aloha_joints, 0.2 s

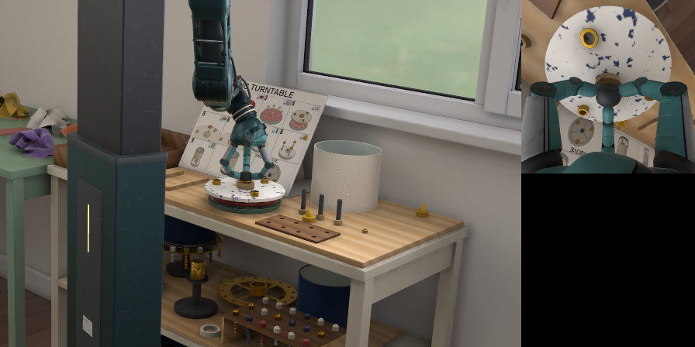R joints -50 21 66 -37 -102 -69, 377 253 864, 0 0 -100, -43 90 0, 35, tips 0 -26 136, 23 13 136, -22 13 136. Torso joints 818. Base. Camera -869 -1530 1449, 57 78 -25, 82 -57 6
[-0.869, 0.362, 1.150, -0.641, -1.786, -1.203, 0.24, 0.000, -0.026, 0.136, 0.023, 0.013, 0.136, -0.022, 0.013, 0.136, 0.818, 0.000, 0.000, 0.000]

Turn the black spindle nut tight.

[-0.883, 0.245, 1.325, -0.692, -1.523, -1.625, 0.27, 0.000, -0.028, 0.135, 0.024, 0.014, 0.135, -0.025, 0.014, 0.136, 0.818, 0.000, 0.000, 0.000]
